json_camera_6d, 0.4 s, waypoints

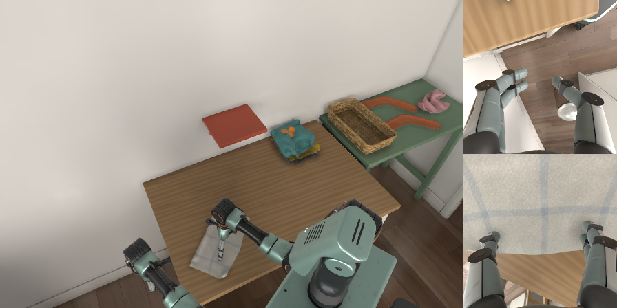R -19 364 1399, 4 67 74, 34 -70 63, 126, tips 0 -75 145, 12 74 146, -12 74 146. L -279 463 1251, 8 64 76, 12 75 -65, 39, tips 0 29 146, 12 -28 147, -12 -28 147. Base. Camera 1297, -3 -68 -74
{"right": {"position": [-0.019, 0.364, 1.399], "rotation": [-0.941, -0.227, 0.252, 0.337, -0.704, 0.625], "gripper": 0.126, "thumb": [0.000, -0.075, 0.145], "index": [0.012, 0.074, 0.146], "middle": [-0.012, 0.074, 0.146]}, "left": {"position": [-0.279, 0.463, 1.251], "rotation": [0.990, -0.142, 0.017, 0.119, 0.754, -0.645], "gripper": 0.039, "thumb": [0.000, 0.029, 0.146], "index": [0.012, -0.028, 0.147], "middle": [-0.012, -0.028, 0.147]}, "base": [0.000, 0.000, 0.000]}

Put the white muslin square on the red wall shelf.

{"right": {"position": [-0.011, 0.369, 1.400], "rotation": [-0.941, -0.227, 0.252, 0.337, -0.704, 0.625], "gripper": 0.126, "thumb": [0.000, -0.075, 0.145], "index": [0.012, 0.074, 0.147], "middle": [-0.012, 0.074, 0.146]}, "left": {"position": [-0.279, 0.463, 1.251], "rotation": [0.990, -0.142, 0.017, 0.119, 0.754, -0.645], "gripper": 0.039, "thumb": [0.000, 0.029, 0.146], "index": [0.012, -0.028, 0.146], "middle": [-0.012, -0.028, 0.147]}, "base": [0.000, 0.000, 0.000]}
